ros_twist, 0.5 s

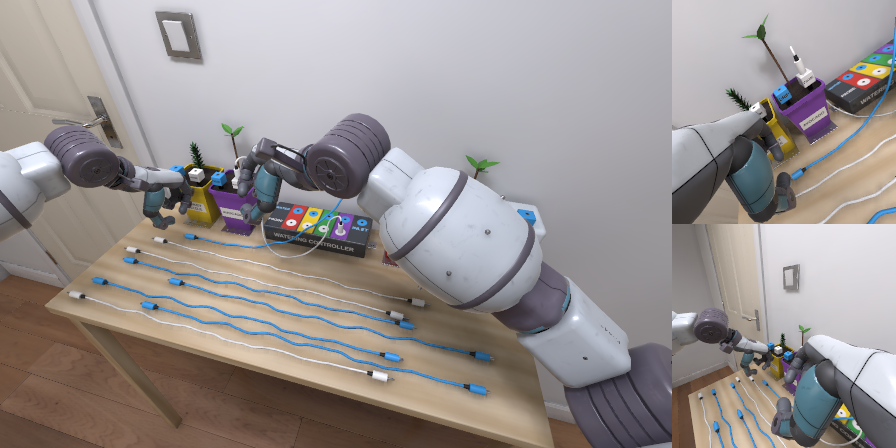R 728 238 238, -19 55 -82, 84 52 16, 13, tips 24 35 134, 26 82 135, 9 55 93. L 810 488 86, 0 1 -100, -100 3 0, 10, tips 24 -36 133, 26 -80 135, 8 -54 93. Base. Camera 334 -27 578, 74 18 -65, 25 -97 2

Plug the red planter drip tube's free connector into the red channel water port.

right_twist: {linear: {x: 0.000, y: 0.000, z: 0.000}, angular: {x: 0.00, y: 0.00, z: 0.00}}
right_gripper: {position: 0.013}
right_thumb: {thumb_x: 0.000, thumb_y: 0.000, thumb_z: 0.000}
right_index: {index_x: 0.000, index_y: 0.000, index_z: 0.000}
right_middle: {middle_x: 0.000, middle_y: 0.000, middle_z: 0.000}
left_twist: {linear: {x: 0.019, y: 0.014, z: -0.081}, angular: {x: 0.17, y: -0.38, z: -0.36}}
left_gripper: {position: 0.010}
left_thumb: {thumb_x: 0.000, thumb_y: 0.000, thumb_z: 0.000}
left_index: {index_x: 0.000, index_y: 0.000, index_z: 0.000}
left_middle: {middle_x: 0.000, middle_y: 0.000, middle_z: 0.000}
cmd_vel: {linear: {x: 0.000, y: 0.000}, angular: {z: 0.000}}
